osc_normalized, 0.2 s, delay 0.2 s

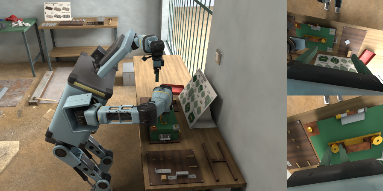R 501 -44 130, -1 0 -100, -6 100 0, 25. L 460 159 333, 0 0 -100, 0 100 0, 110. Base. Camera 352 -1317 1089, 1 85 -52, 100 -2 0

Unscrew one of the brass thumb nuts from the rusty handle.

[0.000, -0.001, -0.005, 0.004, -0.001, 0.341, 0.28, 0.000, 0.000, 0.000, 0.000, 0.000, 0.000, -1.00, 0.000, 0.000, 0.000]
